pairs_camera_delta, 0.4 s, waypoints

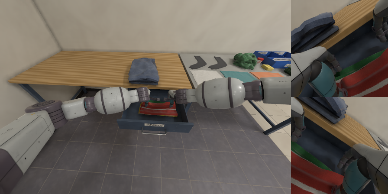R 206 45 818, 0 63 78, 6 -78 62, 56, tips 21 20 153, 30 96 154, 6 96 155. L 8 38 828, 0 63 78, -7 77 -63, 55, tips 22 -20 153, 30 -96 154, 6 -96 154. Base. Head 5 45. Camera 1328, 0 -71 -71

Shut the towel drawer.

R: position x=+0 y=-52 z=-73 rotation rx=+1.5 ry=+0.2 rz=-0.1 grip=+1 thumb thumb_x=+0 thumb_y=+0 thumb_z=+0 index index_x=+0 index_y=+0 index_z=+0 middle middle_x=+0 middle_y=+0 middle_z=+0 | L: position x=-6 y=-52 z=-72 rotation rx=+1.6 ry=+0.7 rz=-0.3 grip=-1 thumb thumb_x=+0 thumb_y=+0 thumb_z=+0 index index_x=+0 index_y=+0 index_z=+0 middle middle_x=+0 middle_y=+0 middle_z=+0 | base forward=+0 left=+0 turn_left=+0.0
